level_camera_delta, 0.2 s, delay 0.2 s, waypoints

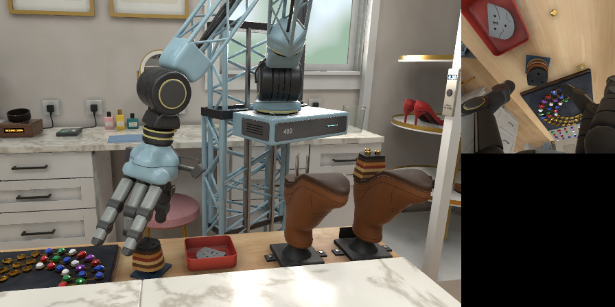R -168 326 706, -15 99 1, -28 -3 -96, 91, tips 0 -58 176, 30 125 157, 0 56 178, -30 125 157. Camera 436, 0 24 97, 100 -1 0

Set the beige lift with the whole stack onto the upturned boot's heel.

R500517500500499499493t500504500i500500500m500495500r500500500
